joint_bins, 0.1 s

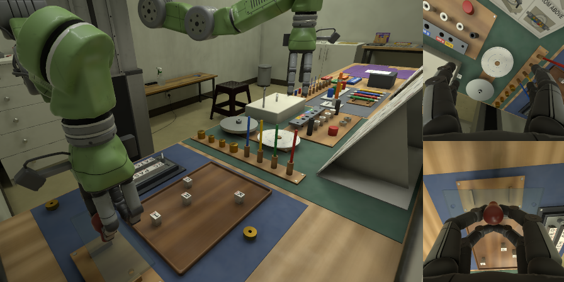R joints 1 1 40 66 129 135 -55, 526 -210 890, 0 -1 -100, -100 -6 0, 10, tips 18 -13 145, 18 13 144, -18 5 141, -18 -5 141. L joints 23 -15 80 48 118 150 -140, 466 364 996, 0 0 -100, 57 -82 0, 126, tips 18 74 147, 18 -74 147, -18 -74 147, -18 74 147. Torso joints 774. Base. Camera 842 -270 1172, -69 57 -45, 65 76 -3

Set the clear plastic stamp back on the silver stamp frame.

122 116 130 143 122 136 157 0 128 128 128 128 128 128 128 128 128 128 128 128 128 128 128 128 128 128 128 255 128 128 128 128 128 128 128 128 128 128 128 128 128 128 128 128
